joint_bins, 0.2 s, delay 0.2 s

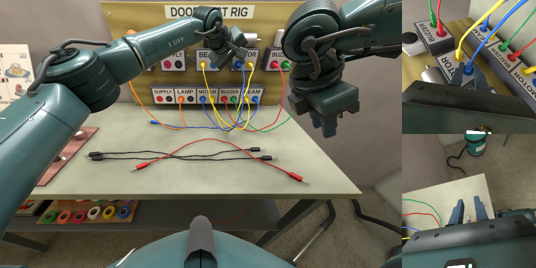R joints 145 38 -124 118 -68 109 -28, 356 -273 152, 0 -58 -82, -100 1 0, 24. L joints 105 -2 -84 47 -88 49 -112, 667 -138 210, 57 -59 -57, 0 69 -72, 24. Torso joints 257. Base. Head 0 40. Camera 114 0 335, 77 0 -64, 0 -100 0

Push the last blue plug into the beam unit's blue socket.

128 128 128 128 128 128 128 56 128 129 128 130 128 128 129 56 128 128 128 128 128 128
